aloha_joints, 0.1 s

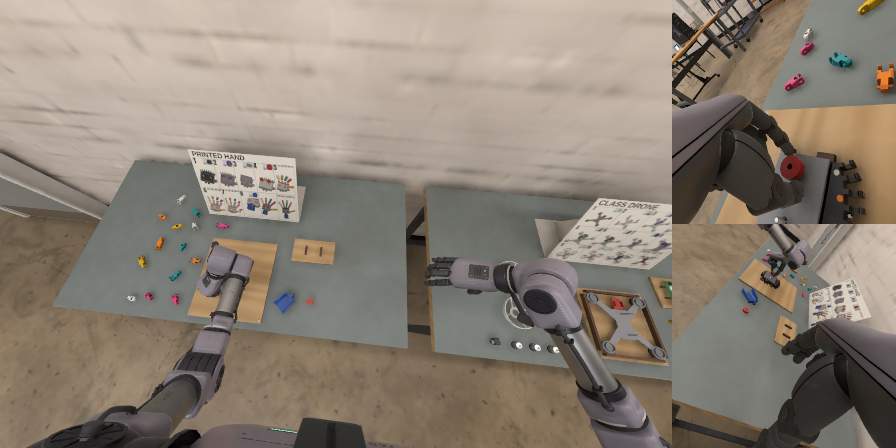R joints -12 55 130 82 -76 -48, 340 -300 299, 0 0 -100, 18 98 0, 96, tips 15 -12 123, 26 105 124, 5 106 125, -16 106 122, -40 102 103. L joints -1 13 73 -14 -96 131, 297 474 53, 1 0 -100, 67 -74 1, 17, tips 15 -24 124, 22 -68 126, 5 -43 74, -11 -40 66, -27 -38 59. Torso joints 705. Base. Camera 218 6 944, 39 4 -92, 11 -99 0
[-0.018, 0.235, 1.270, -0.250, -1.672, 2.292, 0.17, 0.015, -0.024, 0.124, 0.022, -0.068, 0.126, 0.005, -0.043, 0.074, -0.011, -0.040, 0.066, -0.027, -0.038, 0.059, -0.207, 0.951, 2.262, 1.430, -1.331, -0.845, 1.00, 0.015, -0.012, 0.123, 0.026, 0.105, 0.124, 0.005, 0.106, 0.125, -0.016, 0.106, 0.122, -0.040, 0.102, 0.103, 0.705, 0.000, 0.000, 0.000]

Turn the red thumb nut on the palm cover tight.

[0.033, 0.243, 1.209, -0.186, -1.730, 2.403, 0.12, 0.015, -0.028, 0.124, 0.022, -0.063, 0.126, 0.005, -0.044, 0.074, -0.011, -0.040, 0.066, -0.027, -0.038, 0.059, -0.208, 0.955, 2.261, 1.433, -1.329, -0.845, 1.00, 0.015, -0.012, 0.123, 0.026, 0.105, 0.124, 0.005, 0.106, 0.125, -0.016, 0.106, 0.122, -0.040, 0.102, 0.103, 0.705, 0.000, 0.000, 0.000]
